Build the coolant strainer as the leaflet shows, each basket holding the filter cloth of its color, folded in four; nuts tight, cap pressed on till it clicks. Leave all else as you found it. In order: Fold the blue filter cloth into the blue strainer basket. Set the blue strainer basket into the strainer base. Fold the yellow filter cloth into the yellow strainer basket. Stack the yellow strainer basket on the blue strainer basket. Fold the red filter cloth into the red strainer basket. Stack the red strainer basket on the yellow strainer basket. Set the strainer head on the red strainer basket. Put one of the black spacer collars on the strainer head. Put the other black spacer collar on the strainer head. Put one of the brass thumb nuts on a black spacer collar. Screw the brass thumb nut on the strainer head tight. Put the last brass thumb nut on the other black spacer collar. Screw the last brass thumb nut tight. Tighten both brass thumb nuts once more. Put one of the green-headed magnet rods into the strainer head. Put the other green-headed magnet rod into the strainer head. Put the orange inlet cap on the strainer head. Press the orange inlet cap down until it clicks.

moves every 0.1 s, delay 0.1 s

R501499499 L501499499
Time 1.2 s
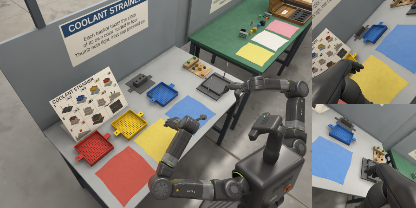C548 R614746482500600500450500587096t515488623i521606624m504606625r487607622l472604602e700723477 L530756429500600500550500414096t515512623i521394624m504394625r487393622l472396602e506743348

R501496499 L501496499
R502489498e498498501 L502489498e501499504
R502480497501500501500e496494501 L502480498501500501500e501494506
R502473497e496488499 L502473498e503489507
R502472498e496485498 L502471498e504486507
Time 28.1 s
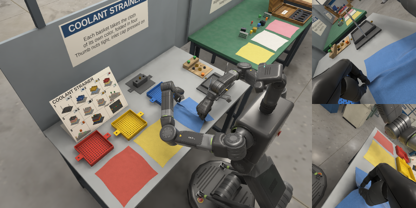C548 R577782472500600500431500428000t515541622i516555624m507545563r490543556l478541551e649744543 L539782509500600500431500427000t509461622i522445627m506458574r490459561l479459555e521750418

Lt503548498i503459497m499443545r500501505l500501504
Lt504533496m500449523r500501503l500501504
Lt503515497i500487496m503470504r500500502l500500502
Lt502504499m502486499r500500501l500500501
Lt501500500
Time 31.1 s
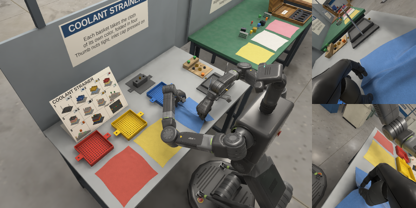C548 R577782472500600500431500428000t515541622i516555624m507545563r490543556l478541551e649744543 L542789510500600500431500427045t515483624i524423626m506424625r490460566l478461560e523753418

L501506499
L500504499
L500502499
hold
Lm500499500
hold
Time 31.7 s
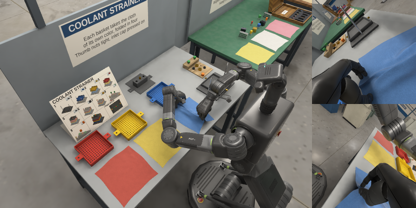C548 R577782472500600500431500428000t515541622i516555624m507545563r490543556l478541551e649744543 L542791510500600501431501427045t515483624i524424626m506424625r490460566l478461560e523755418

Lt500498500i500501499m500501500
Lt500493500i500503500m500503500r500500499l501500499
Lt501483498i499508499m500507499r500500497l501500497
L500502499t502475494i499512498m500511497
Lt502480495i499512498m500510497r500500497
L500501499t501491498m500507499r500500497l501500497
Lt500502502i500502501m500502501l500500498
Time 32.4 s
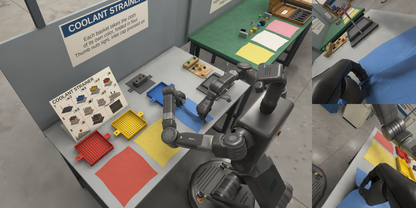C548 R577782472500600500431500428000t515541622i516555624m507545563r490543556l478541551e649744543 L542792510500600500431500427012t516461620i523435623m506434623r490460563l479461557e523755418

Lt499506502i500499501m500499501
Lt499511503i501495502m500496502r500500502l500500502
Lt499514503i501492502m500494502
Lt499512503i501491502m500494502
Lt499509501i501491501m500495501r500500502l500500502
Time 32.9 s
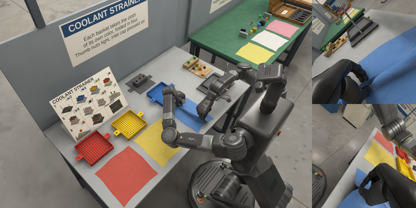C548 R577782472500600500431500428000t515541622i516555624m507545563r490543556l478541551e649744543 L542792510500600501431500427020t516469623i523436624m506433624r491460563l479461557e523755418

Lt500506501i501493501m500496501
Lt500505501m500497501r500500502l500500502
Lt500501501i500498501m500499501
Lt501494500i500502500m500502500
Lt501485497i499507499m500507498r499499498l500500498
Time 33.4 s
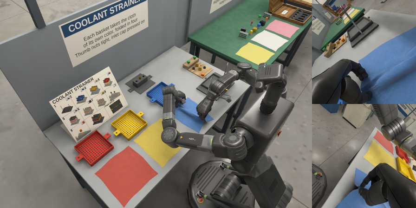C548 R578782472500600500431500428000t515541622i516555624m507545563r490543556l478541551e649744543 L542791510500600501431500427034t515477625i524428626m507429625r491460566l479461559e523755418

Lt502479494i499511497m499510497r500500497
Lt501484495i499509498l501500497
Lt501490497i500506499m500506499r500500497l501499497
Lt500498500i500502500m500502500r500500497
Lt501492497i500505499m500505498l500500498
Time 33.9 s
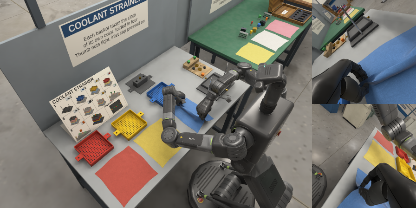C548 R577782472500600500431500428000t515541622i516555624m507545563r490543556l478541551e649744543 L542792510500600500431500427003t516457620i523440623m506439623r490460562l479460556e523755418

Lt501492498m500505499r500500497l500500498
Lt501490496i499506498m500506498l500500498
Lt501490496r500499497l500499498
Lt502483492i498511497m499510496l500499498
Lt502482492
Lt505469480i498520492m499517491r499499499l500499499
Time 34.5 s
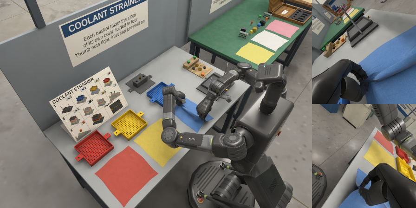C548 R578782472500600500431500428000t515541622i516555624m507545563r490543556l478541551e649744543 L542792510500600500431500427000t516456620i523440623m506441623r491459558l479459552e523755418

Lt507462473i497524489m499521488
Lt506461472i496525488m499521488r499498499
Lt507461472i493523489m498522488
Li495524488
Lt508461471i495526487m498523487
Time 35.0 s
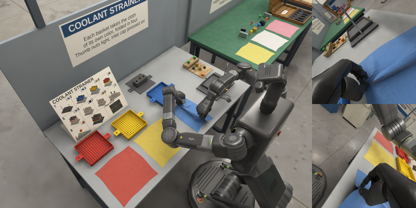C548 R577782472500600500431500428000t515541622i516555624m507545563r490543556l478541551e649744543 L542792510500600500431500427000t516455620i524442624m506443623r490458556l478458551e523755418

Lt507460470
hold
Lm498523486
R500498499 L500500499
R500496499 L500496498m498524486
R500493499 L499492498
R500492498 L498488498
R500491497 L498486498t508459470i494526487
R499491497 L498486497
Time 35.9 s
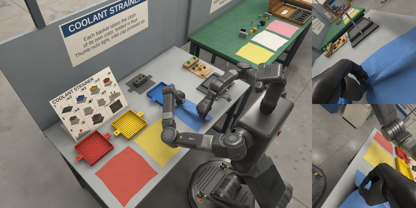C548 R577780472500600500431500428000t515541622i516555624m507545563r490543556l478541551e648743544 L542789509500600500431500427000t515455621i524442625m506443624r490457556l478458551e523754418

R499491497 L498487497
R498491497 L497486496t508458469
R498491497 L497485496i493526487m498525486
R498490497 L496484495
R498490496 L496485495i493526486m498525485
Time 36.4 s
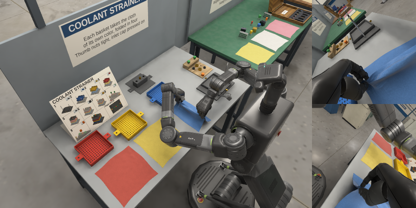C548 R576776471500600500431500428000t515541622i516555624m507545563r490543556l478541551e646741543 L540784508500600500431500427000t516455621i525443625m506443624r490457556l478458551e521751417

R497490495 L495485494t508457468i493526486m498525485
R496490494 L495484494
R495490494 L494484493
R495490494 L494485493m498525484
R495491494 L494486492
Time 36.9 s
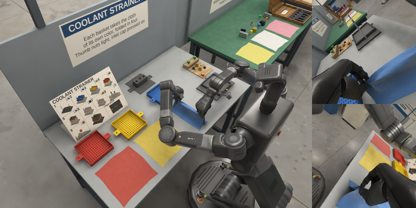C548 R574771469500600500431500428000t515541622i516555624m507545563r490543556l478541551e642739543 L537776506500600500431500427000t515455622i525444625m506444624r490457556l478458551e519748416

R495491493e490491498 L493485492
R495491493e490491498 L493486492
R496492493 L494487492
R496493493 L494489492
R496493494 L494489492
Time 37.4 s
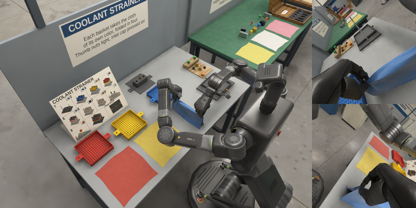C548 R572767466500600500431500427000t515541622i516555624m507545563r490543556l478541551e637735542 L534769502500600500431500427000t516455622i525444625m506444624r490457556l478458551e518745414

R495494494 L494490493e496492495
R496494494 L495491493
R496495494 L495492493
R496495495 L496493494
R498497497 L497495497
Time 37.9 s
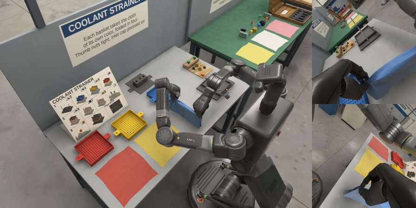C548 R569765463500600500431500428000t515541622i516555624m507545563r490543556l478541551e633734540 L530765499500600500431500427000t516455622i525444625m506444624r490457556l478458551e516742411

hold
hold
hold
hold
R501499499
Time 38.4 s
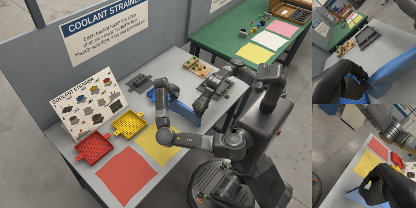C548 R568764463500600500431500428000t515541622i516555624m507545563r490543556l478541551e632733540 L529764498500600500431500427000t516455622i525444625m506444624r490457556l478458551e515742410

hold
hold
hold
hold
hold
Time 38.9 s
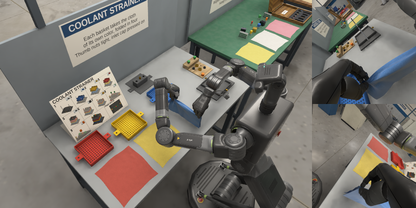C548 R568764463500600500431500428000t515541622i516555624m507545563r490543556l478541551e632733540 L529764498500600500431500427000t516455622i525444625m506444624r490457556l478458551e515742410

hold
hold
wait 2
R503501502500500501500 L504501502499500501500
R506504505 L506503504
R508505507499500501500 L508504507498500501500
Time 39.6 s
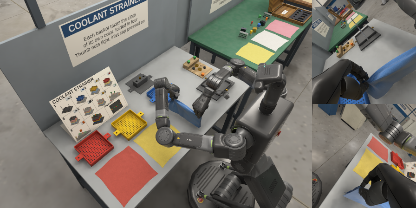C548 R568764463500600500431500428000t515541622i516555624m507545563r490543556l478541551e632734540 L530764498500600500431500427000t516455622i525444625m506444624r490457556l478458551e516742411

R508505507498500502500 L508505507498500501500
R508505507 L508505507498500502500
R508507507498500502500 L508506507
R508506507 L508506508499500502500
R509507508498499502500 L509507508498500502500
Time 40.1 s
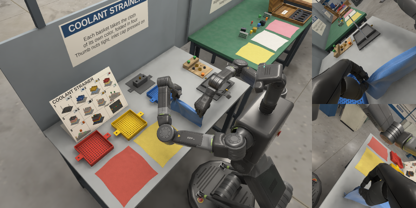C548 R572768466497600497431496428000t515541622i516555624m507545563r490543556l478541551e640737542 L533767502497600497431496427000t516455622i525444625m506444624r490457556l478458551e517742415

R509507509498500502500 L510507509498500502500
R510508510498500502500 L510507509498500502500
R510509509498500502500 L510508509498500502500
R510509509498500502500 L510509509498500503500
R510510509497500502500 L510510510498500503500
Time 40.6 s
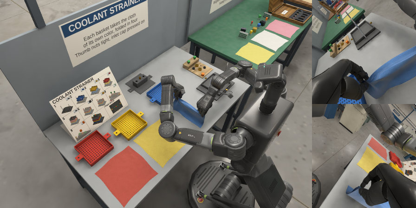C548 R576772471494600494432491428000t515541622i516555624m507545563r490543556l478541551e649741544 L537772506494600493432491428000t516455622i525444625m506444624r490457556l478458551e520743420

R510510509497500503500 L510510510498500503500
R510512510497500503500 L510510509497500503500
R510512509497500503500 L510511508497500503500
R510512509497500502500 L510511509497500503500
R509511508498500502500 L509511509497500503500
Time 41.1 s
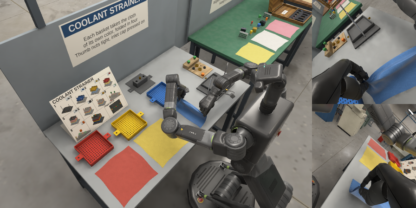C548 R581778476489599489432484428000t515541622i516556624m507545563r490543556l478541551e662746545 L542777511489599489432484428000t516455622i525444625m506444624r490457556l478458551e523743426

R508510508498500503500 L509510508498500502500
R508510507498500503500 L508510507498500502500
R508510507497500503500 L508511506498500502500
R507510506 L507510506498500503500
R507509506498500502500 L507508506498500503500
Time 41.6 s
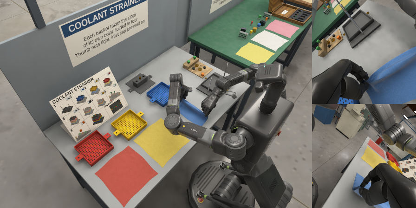C548 R585783480485598484433478429000t515541622i516556624m507545563r490543556l478541551e673748544 L546783515485598484433479429000t516455622i525444625m506444624r490457556l478458551e527744432

R507508506498500502500 L507507506498500502500
R506507506 L506507506
R506506506 L506507505499500501500
R505506505 L506506505
R505505504500500500500 L505504504
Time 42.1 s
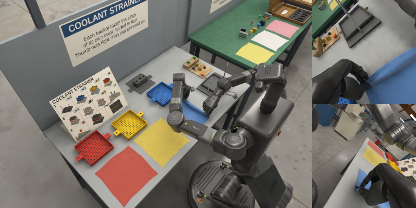C548 R587787483482597482433474430000t515541622i516556624m507545563r490543556l478541551e680749543 L549787518483597481434475430000t516455622i525444625m506444624r490457556l478458551e531744437

R504503502 L504502503
hold
L500499499
hold
hold
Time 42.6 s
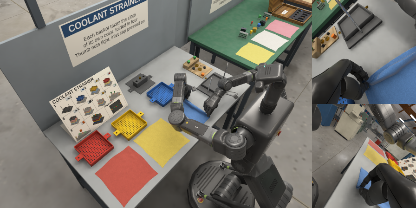C548 R589789485482597481433474430000t515541622i516556624m507545563r490543556l478541551e683749543 L551789520482597481434474430000t516455622i525444625m506444624r490457556l478458551e533745438

hold
hold
R499499498
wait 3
R501499499t508543470 L501499499t508457469m498525485
R501498500t505532482i507466480m500500502r500499501l500500501 L502499500t505470482i495517492m499516491r500500502l501501501
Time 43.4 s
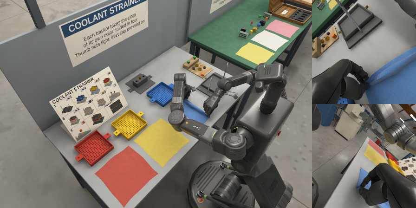C548 R589789485482597481433474430000t515541622i516556624m507545563r490543556l478541551e682749543 L550789520482597481434474430000t516455622i525444625m506444624r490457556l478458551e533745438

R502498501t501503498i501494497m500497504r500498505l500499503 L502499501t501500498i498498498m500497498r500501504l501501504
R502499501t500481502i499516501m499499509r500499506l500499505 L502498501t500523503i500484500m501484501r500501506l501502507
R502499501t500477502i499520502m499500508r500499505l500499504 L502498501t501528503i502482500m504481501r500501504
R502499501t499476502i498522502r500500502 L503498501t500527503i501484501m502483502l500500503
R502499501t499490501i499509501m500500502r500500502l500500502 L502498501t500511500i500494500m501494500r500500502l500500502
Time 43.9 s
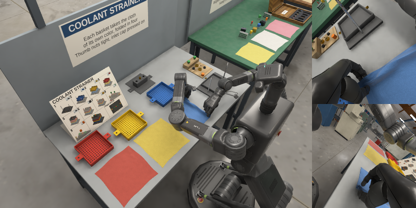C548 R590789486482597481433474430011t515528624i516566625m506543571r490541562l478540556e683749543 L551789521482597481434474430024t515470624i523431625m506431625r490459562l479460557e533744439

R502499501t500498500m500500502r500500502 L502498501t500502500r500500502
R502498500t500502500i500498500 L502499501i500501500r500500502
R502498501r500500502l501500501 L502499501i500501500r500500502
R502499501r500499501l501500501 L502499500
R502499501r500499501 L502498500r500501501
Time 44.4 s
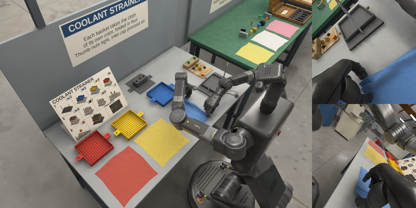C548 R591789487482597481433474430025t515519624i515575626m506543574r490541565l478540558e685748543 L552789522482597481434474430041t515481624i524425625m507425625r490459564l479460559e534744440

R502499500r500499501l500499501 L502498501r500501501
R502498501 L502498501
R502495501 L502495501
R503491502 L503491501
R503487501l501500501 L503487502e501490504
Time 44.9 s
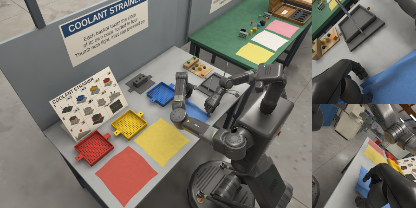C548 R592788488482597481433474430025t515519624i515575625m506543574r490540566l478539559e686747543 L553788523482597481434474430041t515481624i524425625m507425625r490460566l479460559e535744441

R503486502 L503485502
R502484501501500499500 L502484501502500498500
R501484500503500497500 L501484499503500497500
R499483498506500494500 L499484498506500494500
R498484497509500492500e479487508 L499483498508500492500
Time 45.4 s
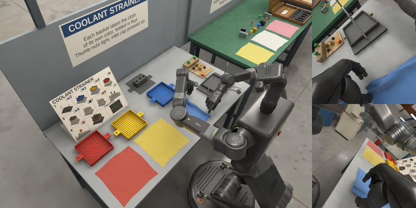C548 R593782489484597483433476430025t515519624i515575625m506543574r490540566l479539560e687744543 L555782524484597483433476429041t515481624i524425625m507425625r490460566l479460559e535740442

R498485497509500492500 L498485497509500492500
R499486497509500492500 L499486497509500492500
R500488497507500493500 L499488497508500493500
R500489497506500494500 L500490498506500494500
R500493498504500496500 L500493498504500496500
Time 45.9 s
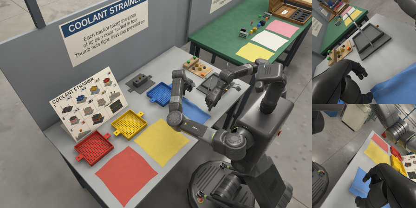C548 R593775489497600496431495428025t515519624i515575625m506543574r490540566l479539560e676739547 L555775524497600497431495428041t515481624i524425625m507425625r490460566l479460559e530743436

hold
hold
hold
Rt500499500i500501500m500500501
Rt500493501i501509501m500501511
Rt500482501i504519501m499514534
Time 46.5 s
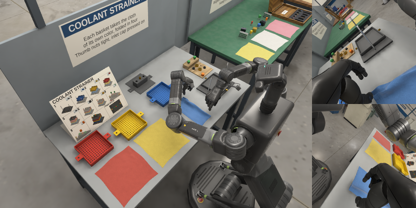C548 R593773489500600500431500428025t515519624i515575625m506543574r490540566l479539560e673737547 L555773524500600500431500427041t515481624i524425625m507425625r490460566l479460559e529744435

Rt500474499i507526499m498537547
Rt500475498m500558539
Ri505513498m501549519 L500499499
Rm502531503
hold
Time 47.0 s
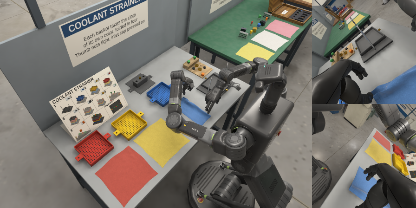C548 R593773489500600500431500428095t515489623i522603625m505595627r490540566l479539560e673737547 L555773524500600500431500427041t515481624i524425625m507425625r490460566l479460559e529744435

hold
R498499501499503500500t500509501i500492501m500496499 L496498491500496499500
R496499502498507499500t500515501i500487501m500490499 L492497484499492498500
R495498503498510498500t500516501i500486501m500488500 L490497479499489497500
R495498503498511498500t500513500i500488500m500487500 L490496478499489497500
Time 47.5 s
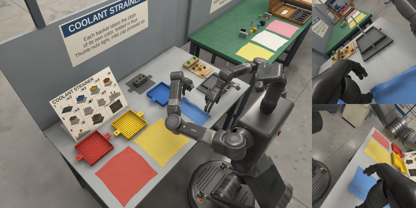C548 R592774490501600498428499430089t515495624i523598625m506602625r490540566l479539560e673737547 L553773522501600500435500424041t515481624i524425625m507425625r490460566l479460559e527745431

R495498505497512499500t500513500i500488500m500487500 L490497478498489497500
R495499505497512499500t500514500i500489500m500488500 L490497478498488497500
R494499506497513498500t500512500i500489500m500488500 L491498478498487497500
R493499506497513498500t500504500i500495500m500489500 L492497477499487496500e488502474
R493498506497514498500t500502500i500495500m500495500 L492498477498486496500
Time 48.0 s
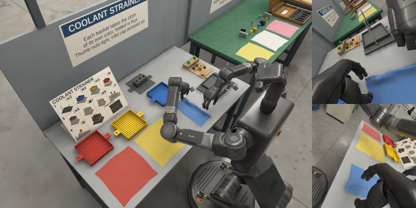C548 R590773492502600494417498444053t515514624i523581626m506584625r490540566l479539560e675737547 L549772513506600498450501414041t515481624i524425625m507425625r490460566l479460559e521748420

R493498507496515498500t500497500i500499500 L493499477498485496500
R492499507496516498500t501511499i500493499m500496499r500500499l500500499 L496498479498484496500
R491500508496517498500t500501500i500498500m500498500r500501500l500500499 L498498481498484496500
R491499508496517498500t501508499i500495499m500496499r500500499 L502499484498484495500
R491499508496517499500t500497500i500502500m500500501r500500501l500500501 L504500486499483496500
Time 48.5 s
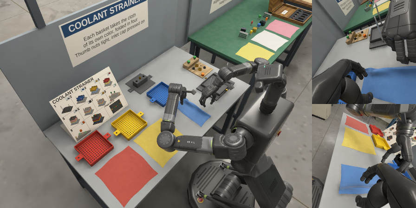C548 R586773496504599485404499470036t515522624i523572625m506574625r490540566l479539559e675738547 L546771501514599498476501403041t515481624i524425625m507425625r490460566l479460559e517749407

R490501508497517501500 L507502488501483496500
R489503507497517502500e500501500 L507503489502483497500
R489504506497516502500 L508505489502484497500
R488505506497516502500 L508506489502484497500
R488507505498515502500 L508507490502485497500
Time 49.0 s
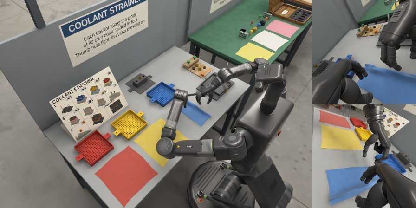C548 R580774500498598479400497499039t515520624i523574625m506574626r490540567l479539560e675739547 L549773496520598504505503400041t515481624i524425625m507425625r490460566l479460559e516753399

R488508504498514501500 L507508491501486497500
R488508504498513501500 L507509491501487497500
R489507503498513501500 L507509491501487497500
R489507503498512502500 L507509492502488498500
R490507502498511502500r500500499 L507508492501489498500
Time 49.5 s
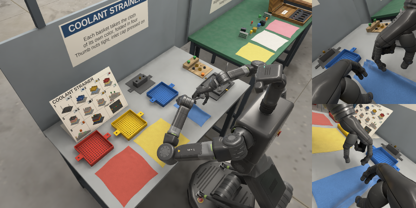C548 R575778502491597476402496521039t515520624i523574625m506574626r490540567l479539560e672743546 L552777492523597511527504404041t515481624i524425625m507425625r490460566l479460559e518758394

R490507502498511501500 L507509492501490498500
R491506502498510501500 L506508493501490498500
R494504501499506501500 L504505496
hold
hold
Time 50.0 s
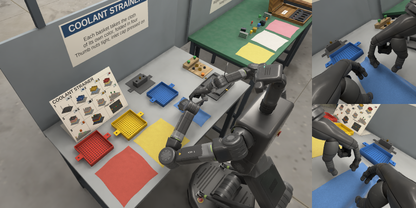C548 R569782504484595475408495539040t515520624i523574625m506574626r490540566l479539560e668747545 L555782489524595518545505411041t515481624i524425625m507425625r490460566l479460559e520763392

L501499499
hold
hold
hold
R501499500
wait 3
R501502499 L501502499
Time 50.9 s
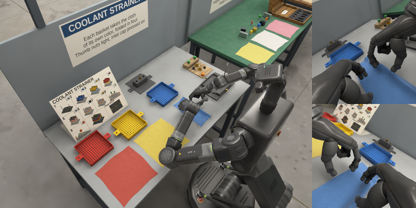C548 R569782504484595475408495539040t515520624i523574625m506574626r490540566l479539560e668748545 L555782489524596517545505411041t515481624i524425625m507425625r490460566l479460559e520763392

R501505499 L501505500e500500498
R501508500 L501508500
R500509500 L500509500
R500510500 L501511500
R500510499 L502511500
